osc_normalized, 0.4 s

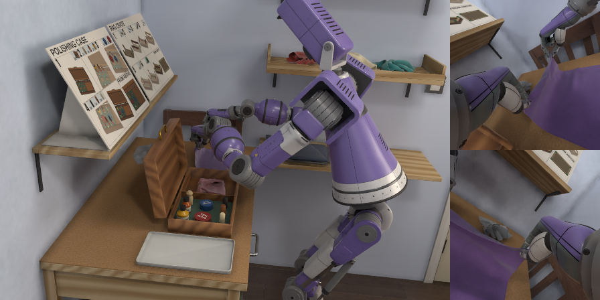R 644 -258 108, 48 12 -87, 84 22 50, 0, tips 15 41 122, 17 53 124, 7 45 63, -10 43 56. L 585 -62 107, 29 -18 -94, -80 49 -34, 0, tips 16 -41 122, 16 -55 124, 6 -45 63, -10 -43 55. Base. Camera -147 1474 826, 34 -85 -39, -92 -39 5

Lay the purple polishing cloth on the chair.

[-0.157, -0.052, -0.067, 0.000, 0.001, 0.008, 1.00, 0.000, 0.000, 0.000, 0.000, 0.000, 0.000, 0.000, 0.000, 0.000, 0.000, 0.000, 0.000, -0.173, -0.042, -0.056, 0.019, 0.035, 0.000, 1.00, 0.000, 0.000, 0.000, 0.000, 0.000, 0.000, 0.000, 0.000, 0.000, 0.000, 0.000, 0.000, 0.000, 0.000, 0.000]
